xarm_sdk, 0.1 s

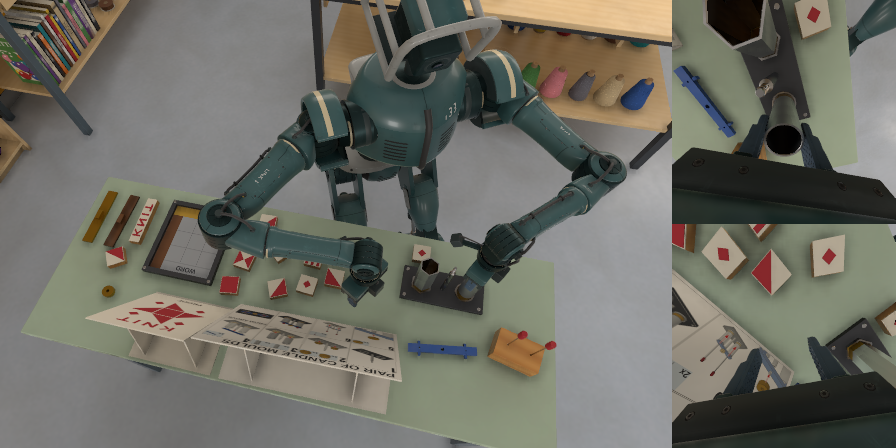R 375 -218 889, 1 1 -100, -50 86 0, 65. L 431 55 902, 1 0 -100, -49 87 0, 43. Base. Camera 683 -372 1890, -45 13 -88, 30 95 -1
right.set_servo_cartesian([374.6, -218.0, 888.7, 179.8, 0.5, -149.8])
right.set_gripper_position(500)
left.set_servo_cartesian([431.2, 54.7, 901.7, -179.8, 0.2, -150.5])
left.set_gripper_position(330)
base.move(0.0, 0.0, 0.0)

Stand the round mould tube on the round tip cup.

left.set_servo_cartesian([431.1, 54.7, 898.9, -179.7, 0.3, -150.4])
left.set_gripper_position(254)
base.move(-0.1, -0.1, 0.0)
